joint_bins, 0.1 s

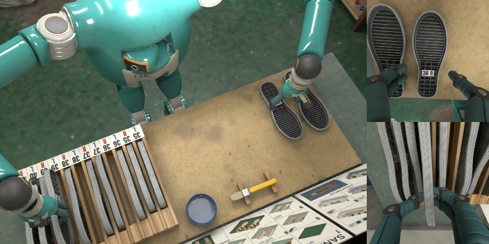R joints 99 91 -83 95 99 -80 -64, 502 -423 186, 13 -3 -99, 0 100 -3, 5, tips 0 -12 144, 12 10 145, -12 10 145. L joints 57 92 -48 113 -88 82 -52, 403 388 85, -1 0 -100, 1 -100 0, 82, tips 0 50 145, 12 -49 147, -12 -49 146. Torso joints 461. Base. Camera 727 -110 1118, -35 13 -93, 38 92 -2

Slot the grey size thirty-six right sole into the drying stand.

128 128 128 128 128 128 128 0 128 128 128 128 128 128 128 128 128 128 128 128 128 128 128 128 166 128 128 128 128 128 128 128 128 128 128 128 128 128
